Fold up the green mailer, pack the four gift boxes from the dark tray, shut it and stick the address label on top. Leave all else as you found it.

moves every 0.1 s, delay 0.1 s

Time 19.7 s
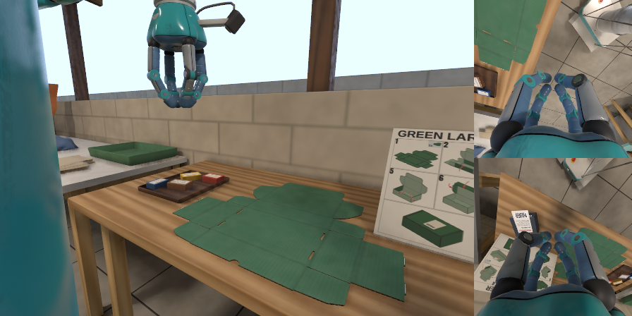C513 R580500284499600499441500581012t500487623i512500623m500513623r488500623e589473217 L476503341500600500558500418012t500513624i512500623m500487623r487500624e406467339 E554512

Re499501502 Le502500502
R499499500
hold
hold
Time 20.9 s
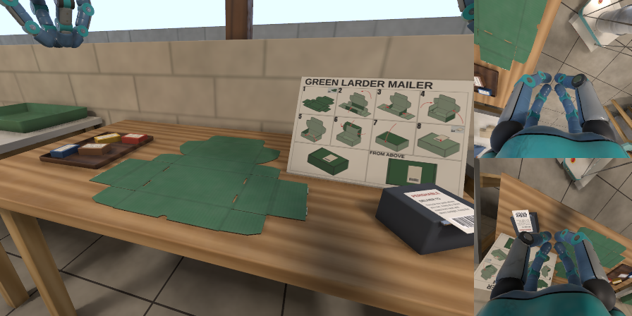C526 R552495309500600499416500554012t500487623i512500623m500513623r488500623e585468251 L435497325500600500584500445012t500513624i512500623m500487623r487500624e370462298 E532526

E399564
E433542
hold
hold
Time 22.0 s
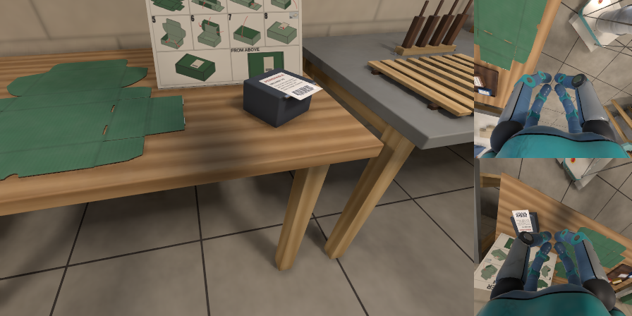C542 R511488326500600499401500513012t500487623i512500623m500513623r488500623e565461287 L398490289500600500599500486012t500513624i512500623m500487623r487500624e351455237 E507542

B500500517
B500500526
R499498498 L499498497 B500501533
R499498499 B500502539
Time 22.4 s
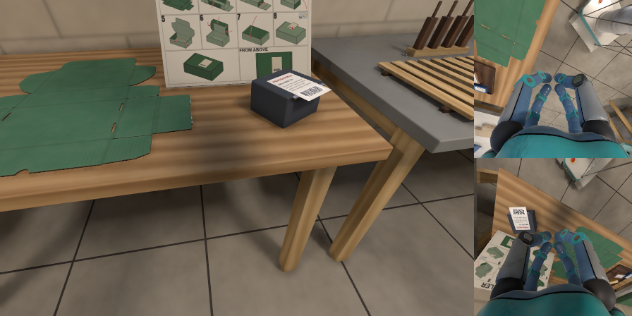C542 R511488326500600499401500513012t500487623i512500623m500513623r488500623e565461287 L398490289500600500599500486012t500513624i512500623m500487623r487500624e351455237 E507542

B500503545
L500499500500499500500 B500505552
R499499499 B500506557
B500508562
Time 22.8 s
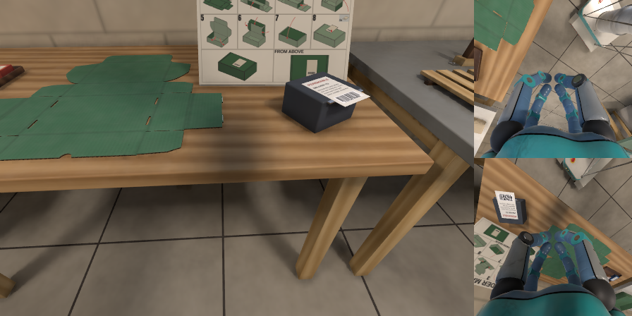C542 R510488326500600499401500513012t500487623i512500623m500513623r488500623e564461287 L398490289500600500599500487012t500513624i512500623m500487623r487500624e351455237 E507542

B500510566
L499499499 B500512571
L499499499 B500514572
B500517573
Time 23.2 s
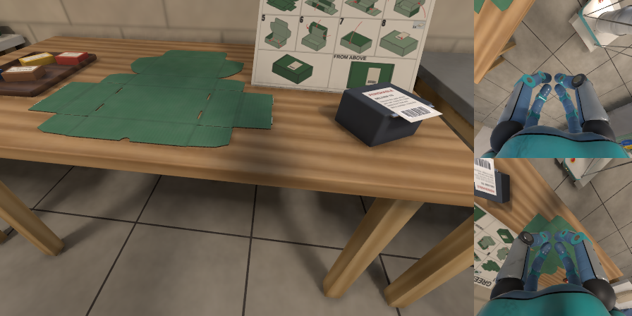C542 R510488326500600499401500513012t500487623i512500623m500513623r488500623e564461287 L398490289500600500599500487012t500513624i512500623m500487623r487500624e351455237 E507542

R499499500 B500519574
B500521578
B500524579
R500498500 B501527579
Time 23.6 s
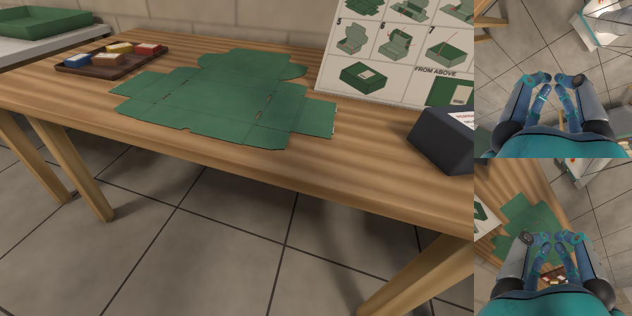C542 R510488326500600499401500513012t500487623i512500623m500513623r488500623e564461287 L398490289500600500599500487012t500513624i512500623m500487623r487500624e351455237 E507542

B502529583
L499499499 B505532581
B506534572
B506536560
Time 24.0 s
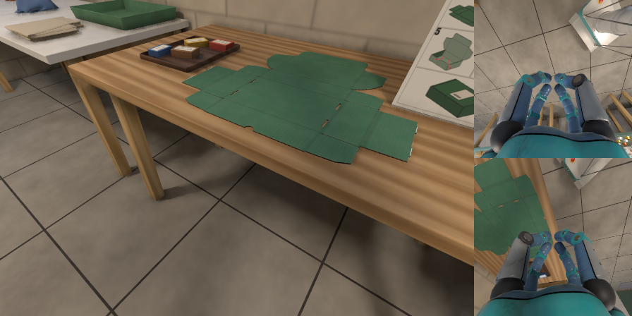C542 R510488326500600499401500513012t500487623i512500623m500513623r488500623e564461287 L397490289500600500599500487012t500513624i512500623m500487623r487500624e351456237 E507542

B505538552
L501498500 B505540548
B504542544
B503544538
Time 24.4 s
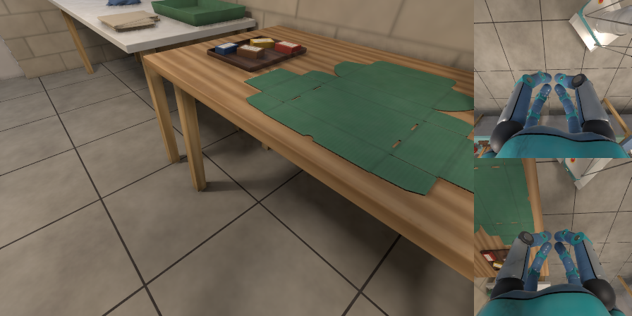C542 R510488326500600499401500513012t500487623i512500623m500513623r488500623e564461287 L398490289500600500599500487012t500513624i512500623m500487623r487500624e351456238 E507542

B503546534
L500499499 B503548530
B502549520
R501499500 B501550513
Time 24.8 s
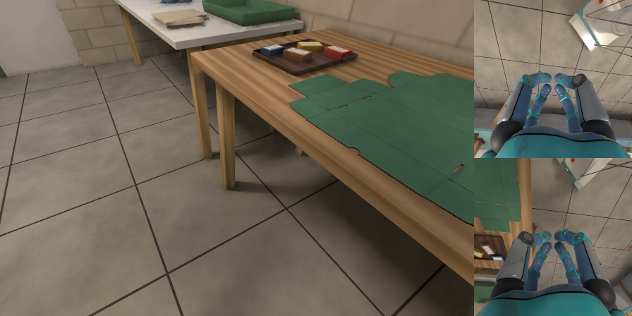C542 R510488326500600499401500513012t500487623i512500623m500513623r488500623e564461287 L398490289500600500599500487012t500513624i512500623m500487623r487500624e351455237 E507542

L501498499 B500551513
R500498497 B500552510
B500552507
hold
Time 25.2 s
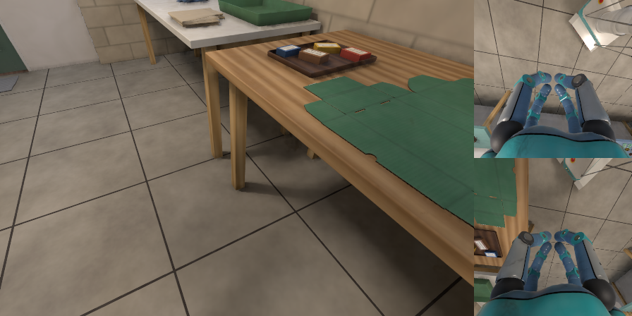C542 R510488326500600499401500513012t500487623i512500623m500513623r488500623e564461287 L397490289500600500599500487012t500513624i512500623m500487623r487500624e351455237 E507542

L501499500
L501499499500501500500
hold
hold
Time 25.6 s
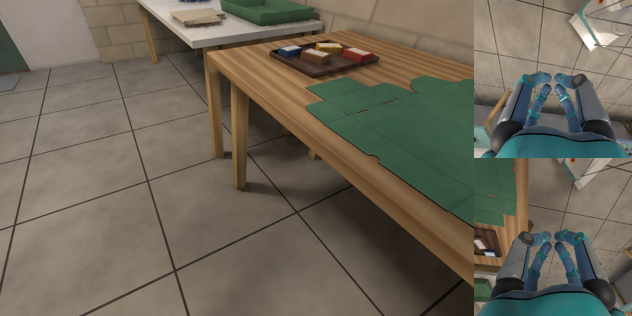C542 R510488326500600499401500513012t500487623i512500623m500513623r488500623e564461287 L398490289500600500599500487012t500513624i512500623m500487623r487500624e351455237 E507542

hold
hold
B501500500
B506500500
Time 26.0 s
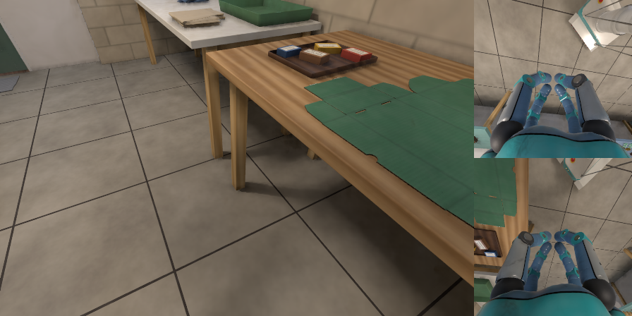C542 R510488326500600499401500513012t500487623i512500623m500513623r488500623e564461287 L398490289500600500599500486012t500513624i512500623m500487623r487500624e351455237 E507542

B516500503
B526500502
B536499483
B545499482
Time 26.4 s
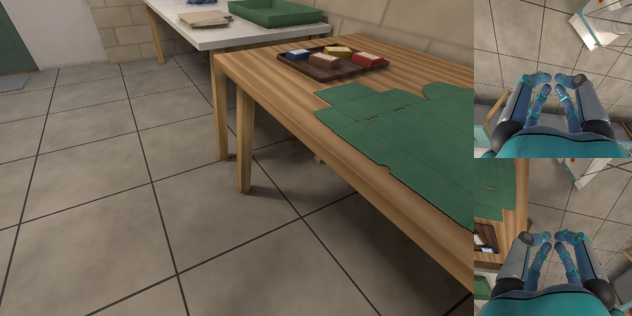C542 R510487326500600499401500513012t500487623i512500623m500513623r488500623e565461288 L398490289500600500599500486012t500512624i512500623m500487623r487500624e352455238 E507542

B553498484
B559497485
B563497488
B565496491
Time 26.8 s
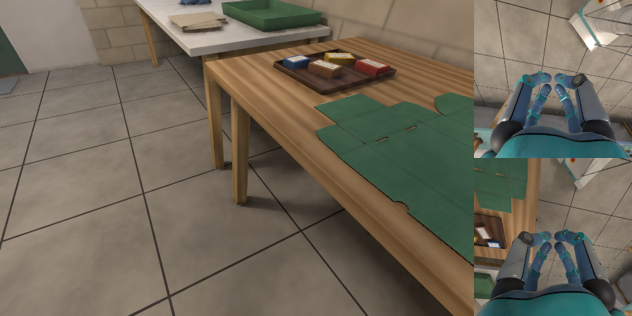C542 R510488326500600499401500513012t500487623i512500623m500513623r488500623e564461287 L398490289500600500599500486012t500512624i512500623m500487623r487500624e351455237 E507542

B565496493
B562496497
B557496501
B550496504
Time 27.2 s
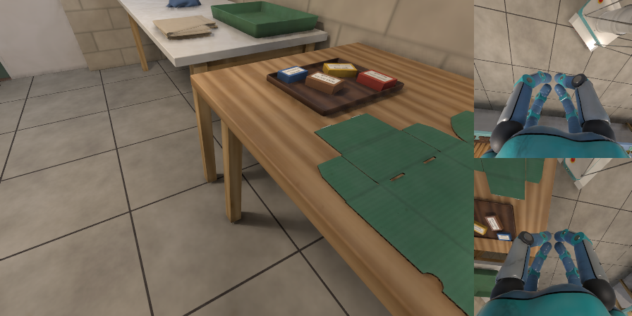C542 R510488326500600499401500513012t500487623i512500623m500513623r488500623e564461287 L398490289500600500599500486012t500513624i512500623m500487623r487500624e351455237 E507542

B542496507
B531496508
B520496509
hold
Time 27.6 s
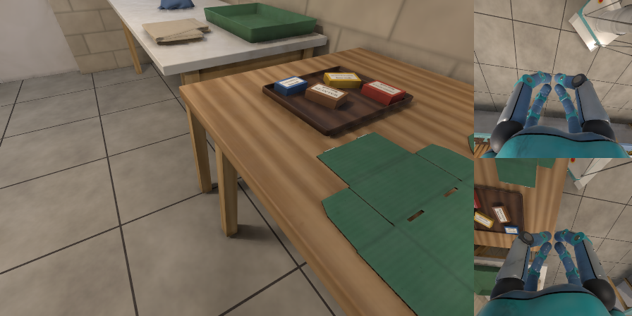C543 R510488326500600499401500513012t500487623i512500623m500513623r488500623e564460286 L398490289500600500599500486012t500512624i512500623m500487623r487500624e351455237 E507542

B501496504
B498496490
B496497476
R502500501 L501499501 B494497461
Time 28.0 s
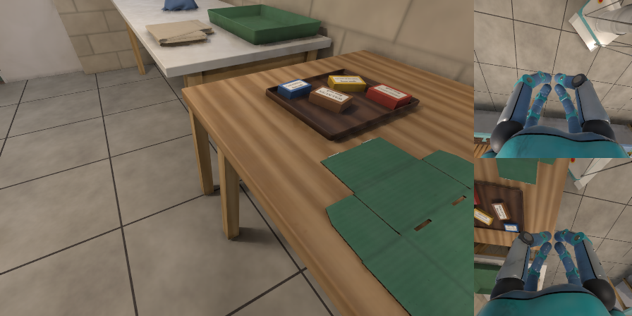C542 R510488326500600499401500513012t500487623i512500623m500513623r488500623e564461287 L398490289500600500599500486012t500512624i512500623m500487623r487500624e351455238 E507542

B493496450
R501498498 L501498499 B492495443
B491494435
B490493425
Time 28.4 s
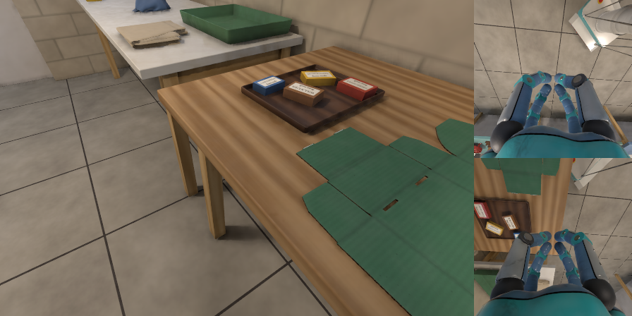C542 R511488326500600499401500513012t500487623i512500623m500513623r488500623e565461287 L398490289500600500599500486012t500512624i512500623m500487623r487500624e351454238 E507542

L501499500 B489491418
B488489412
R501499499 L500499500 B488488405
B487486401
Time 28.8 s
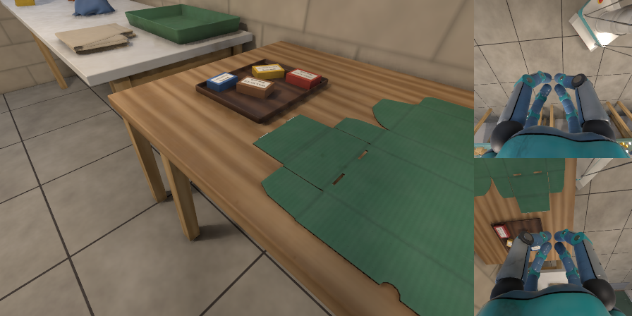C542 R511488326500600499401500513012t500487623i512500623m500513623r488500623e565461287 L398490290500600500599500486012t500512624i512500623m500487623r487500624e351454238 E507542

L501499501500501500500 B486485398
R499498499 B486482396
B487480398
B487478400
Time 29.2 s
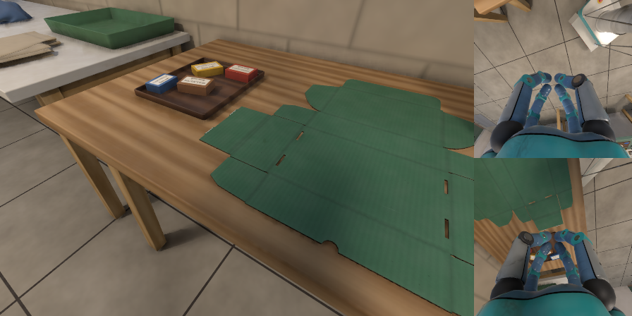C542 R511488326500600499401500513012t500487623i512500623m500513623r488500623e565461287 L398490290500600500599500485012t500513624i512500623m500487623r487500624e352453238 E507542

B486476404
B487473410
B488471415
B489469425
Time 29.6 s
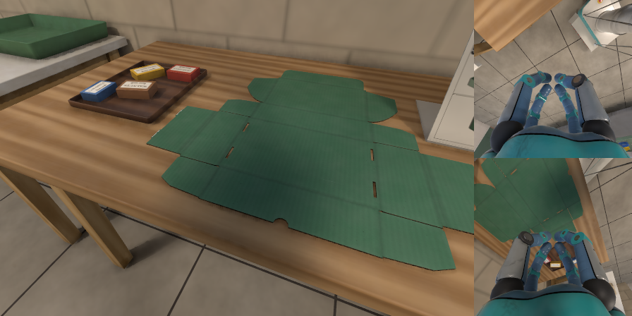C542 R511488326500600499401500513012t500487623i512500623m500513623r488500623e565461288 L398490290500600500599500485012t500512624i512500623m500487623r487500624e352453238 E507542

B489468434
L499499498 B490465447
B492463459
R500499500 L500499499500499500500 B493462470
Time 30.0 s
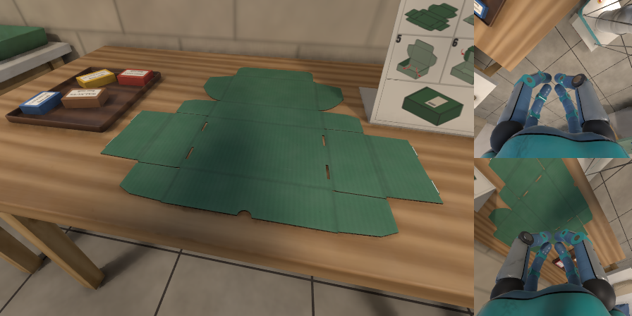C542 R511488326500600499401500513012t500487623i512500623m500513623r488500623e565461287 L398490290500600500599500485012t500512624i512500623m500487623r487500624e352454238 E507542

B495461485
R497498498
hold
L500498498
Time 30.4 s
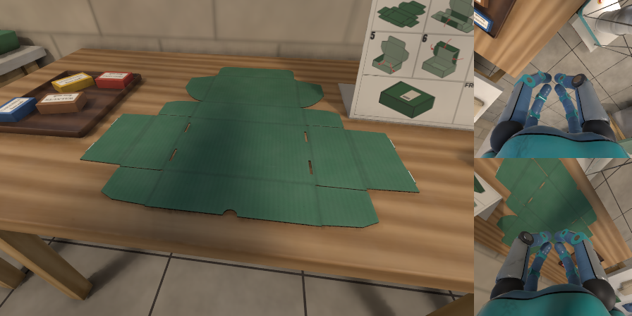C542 R511488326500600499401500513012t500487623i512500623m500513623r488500623e565461287 L398490289500600500599500486012t500512624i512500623m500487623r487500624e351454237 E507542

hold
hold
hold
hold
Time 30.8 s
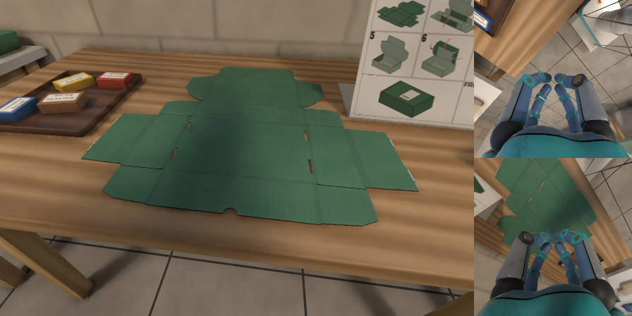C542 R511488326500600499401500513012t500487623i512500623m500513623r488500623e565461287 L398490289500600500599500486012t500512624i512500623m500487623r487500624e351454237 E507542

B500500500
L501500499500499498500
L504502500499498495500
L506503501498497492500
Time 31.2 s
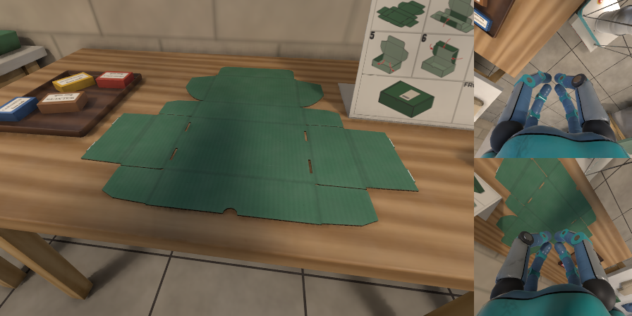C542 R511488326500600499401500513012t500487623i512500623m500513623r488500623e565461287 L398490289501600500599499487012t500513624i512500623m500487623r487500624e351455237 E507542

L508504501497495488500
L512506502496493484500e496519500
L515507504494491480500e496525502
L518505505493490477500
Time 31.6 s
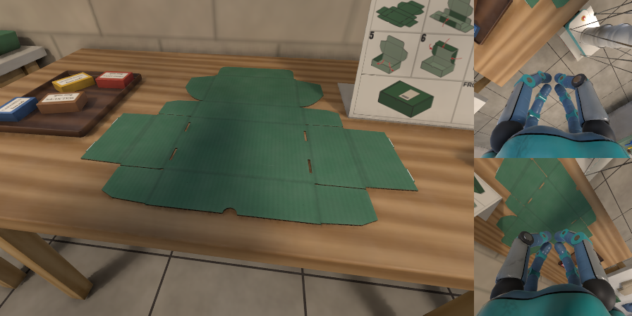C542 R511488326500600499401500513012t500487623i512500623m500513623r488500623e565461287 L403493290518598496598481495012t500512624i512500623m500487623r487500624e350460237 E507542

L520504507492488474500
L522502510489486470500
L523500514487485468500e500536503
L523497519485484465500
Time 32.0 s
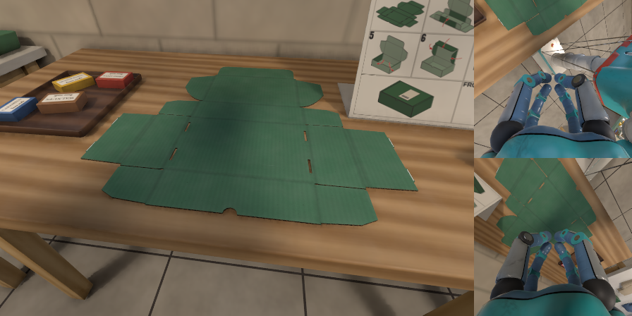C542 R511488326500600499401500513012t500487623i512500623m500513623r488500623e565461287 L413495293556582490583446517012t500512624i512500623m500487623r487500624e349471238 E507542

L522493524482483462500
L521490530479482460500e509542509
L518487539475482458500e513541513
L514486549473482457500e516539517
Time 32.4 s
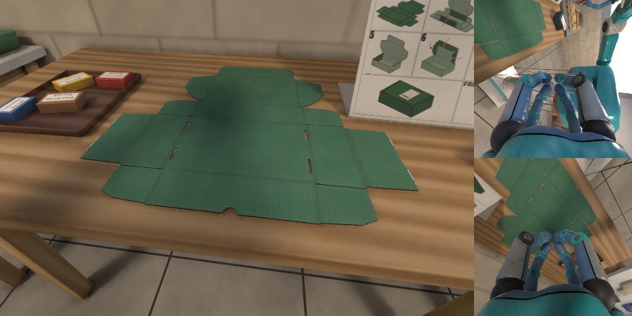C542 R511487326500600499401500513012t500487623i512500623m500513623r488500623e565461287 L424491304593536492535422552012t500512624i512500623m500487623r487500624e352489242 E507542

L509487558472481458500e518534520
L505492565470482461500e520528523
R499498499 L502501570468483464500e522523526
L503514574464483467500e524520528
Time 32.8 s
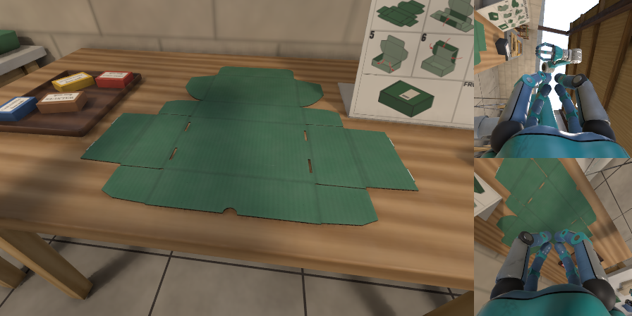C542 R511488326500600499401500513012t500487623i512500623m500513623r488500623e565461287 L429484329596476516474451583012t500512624i512500623m500487623r487500624e359504251 E507542

L506529575461484470500e526517529
L512544573458486474500e529515530
L519558567456488477500e531512531
L527570559454489481500e533509531
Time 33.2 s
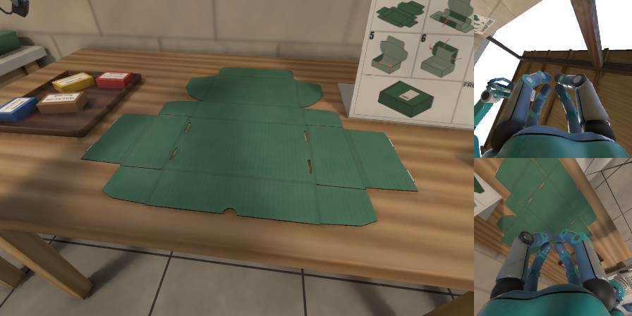C542 R510488326500600499401500513012t500487623i512500623m500513623r488500623e564461287 L432496363572459556448521582012t500512624i512500623m500487623r487500624e371512264 E507542

L536578548453491485500e535506531
L543582535451493488500e537502531
R501498499 L544579522449494490500e536497529
L537564510450493489500
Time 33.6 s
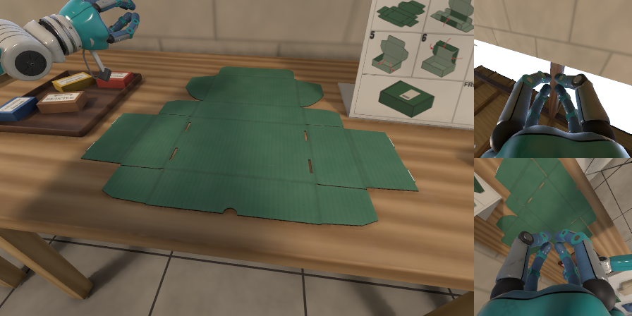C542 R510488326500600499401500513012t500487623i512500623m500513623r488500623e564461287 L447531385557495582452579538012t500512624i512500623m500487623r487500624e387514278 E507542

L524543502454491488500
R500499498 L512525498459487487500e513485517
L503513496464484488500e508486513
L499507495468482490500e506486511
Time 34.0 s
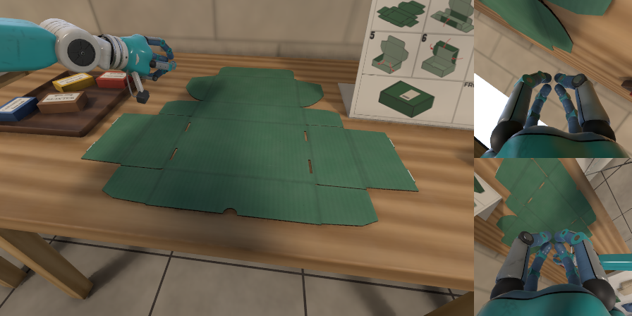C542 R511488326500600499401500513012t500487623i512500623m500513623r488500623e565461287 L459554388550542575467590471012t500512624i512500623m500487623r487500624e397509287 E507542

L496502494471481491500e505485510
L494500492473480492500e504486509
L493498490476479493500e504487508
L492496489478478495500e503487507
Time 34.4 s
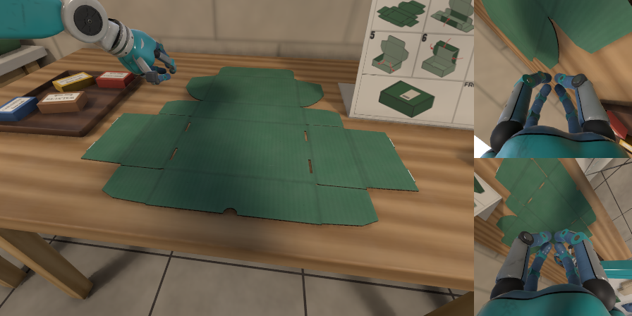C542 R511488326500600499401500513012t500487623i512500623m500513623r488500623e565461287 L457557385538568562493569428012t500512624i512500623m500487623r487500624e399503292 E507542

L492495490481478497500e504488507
L492495489483479498500e504489506
L492493489484480498500e504489506
L492492489486481499500e503490504
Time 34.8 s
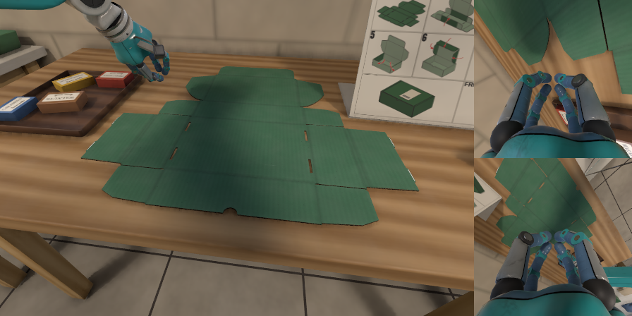C542 R511488326500600499401500513012t500487623i512500623m500513623r488500623e565461287 L453556380524584549523545413012t500512624i512500623m500487623r487500624e401498294 E507542

L492493489489482500500e503492504
L493492491491484500500e503492504
L494493491492486501500
L494494492493488501500
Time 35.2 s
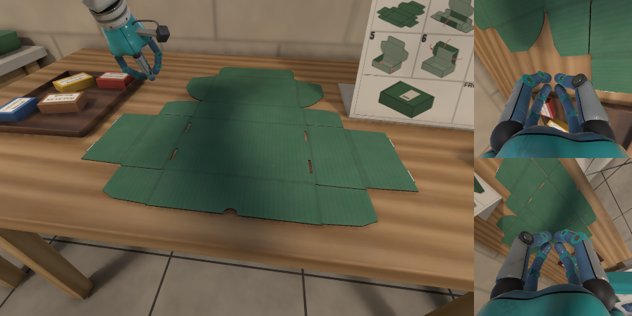C542 R511488326500600499401500513012t500487623i512500623m500513623r488500623e565461287 L450554376513591538546529416012t500512624i512500623m500487623r487500624e402494296 E507542

L496494493495490501500
L497494495496492501500
L497495496497495501500
L498497497498497500500
